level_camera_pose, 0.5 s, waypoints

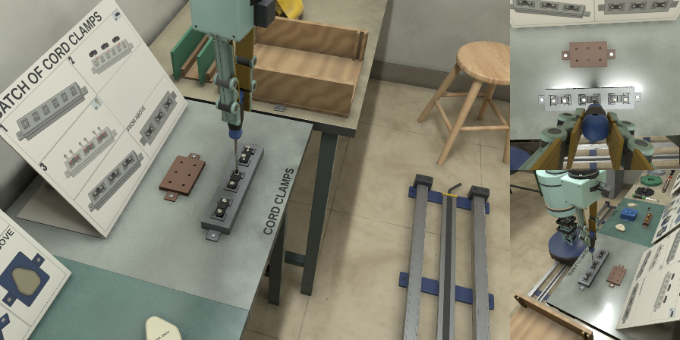R -31 517 668, 0 100 1, 45 -1 90, 32. Camera 726, 0 71 70, 100 0 0
R492629417500600501545499590032

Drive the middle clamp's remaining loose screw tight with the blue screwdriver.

R491631416500600501596500529000
